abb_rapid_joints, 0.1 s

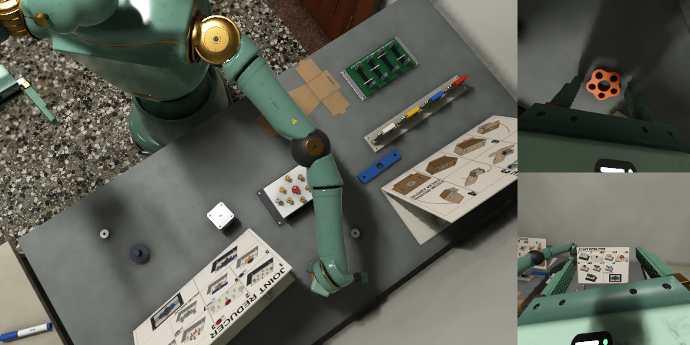R joints 111 44 -49 135 -131 70 20, 440 -32 519, 60 78 -15, 79 -57 22, 110. L joints 83 56 -77 42 -121 93 36, 561 587 19, 1 -1 -100, 98 -19 1, 79. Torso joints 203. Base. Camera 588 420 1241, -22 -4 -98, -18 98 0
T_ROB_R: MoveAbsJ [111.4,44.2,-48.6,135.2,-131.3,70.1,20.5], vmax, fine, tool0;
T_ROB_R: g_MoveTo 110.0;
T_ROB_L: MoveAbsJ [83.0,56.4,-77.0,42.0,-121.2,92.6,35.8], vmax, fine, tool0;
T_ROB_L: g_MoveTo 78.9;
Set_torso [202.8];
Set_base [0.0,0.0,0.0];

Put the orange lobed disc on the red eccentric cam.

T_ROB_L: MoveAbsJ [82.4,56.0,-76.8,41.4,-120.9,91.8,35.8], vmax, fine, tool0;
Set_base [0.2,0.0,0.0];
